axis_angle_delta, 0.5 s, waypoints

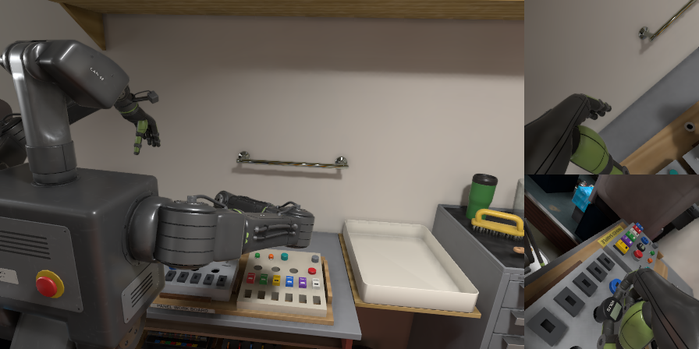R 444 -40 86, 0 0 -100, -28 96 0, 18, tips 17 23 107, 17 69 108, 6 45 63, -10 42 56, -22 42 51. L 528 149 427, 0 0 -100, -100 0 0, 96, tips 15 12 123, 21 -106 124, 4 -106 125, -13 -107 122, -28 -104 102. Base. Camera -393 -434 681, 93 20 -31, 22 -98 3

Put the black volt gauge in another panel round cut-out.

right position: 0.0 0.1 -0.8; rotation: -0.95 0.31 0.02 0.7; gripper: 0.3; thumb: 0.0 0.6 -0.2; index: 0.1 -0.8 -0.3; middle: 0.0 0.0 0.0; ring: 0.0 0.0 0.0; little: 0.0 0.0 0.0
left position: 0.0 0.0 0.0; rotation: -0.49 0.87 0.09 0.1
base: 0.0 0.0 0.0
